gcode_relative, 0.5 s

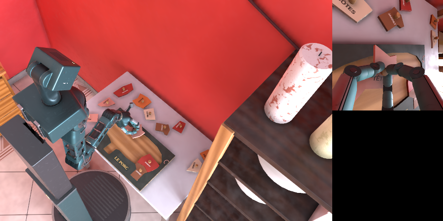R 404 -28 79, 35 -55 -76, -52 -79 33, 8, tips 0 -15 152, 5 3 148, -13 8 152. Base. Camera -202 -645 1736, 42 30 -86, 68 -73 8

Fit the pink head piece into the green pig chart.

G91 G1 X-29.6 Y77.9 Z-9.8 A0.0 B0.1 C15.1 S0.0
M100 (thumb) -1.0 0.2 -0.1
M100 (middle) 0.3 -1.1 -0.7
